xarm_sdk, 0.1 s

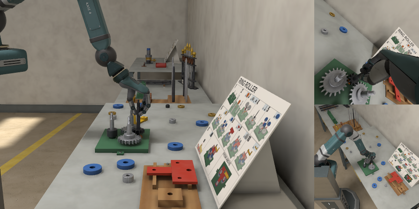R 320 -456 120, 3 1 -100, 43 -90 0, 5, tips 15 32 124, 24 51 126, 6 53 125. Base. Camera -705 -1114 437, 85 48 -23, 50 -87 1
arm.set_servo_cartesian([319.9, -455.8, 119.5, 179.7, -1.9, 25.3])
arm.set_gripper_position(42)
arm.move_thumb(14.7, 32.1, 124.4)
arm.move_index(24.2, 50.8, 125.7)
arm.move_middle(6.0, 52.7, 124.8)
base.move(0.0, 0.0, 0.0)

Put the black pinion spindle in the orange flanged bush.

arm.set_servo_cartesian([318.7, -455.7, 119.4, 179.6, -4.6, 21.3])
arm.set_gripper_position(0)
arm.move_thumb(17.6, 44.1, 120.4)
arm.move_index(21.7, 42.8, 122.6)
arm.move_middle(5.8, 48.6, 122.7)
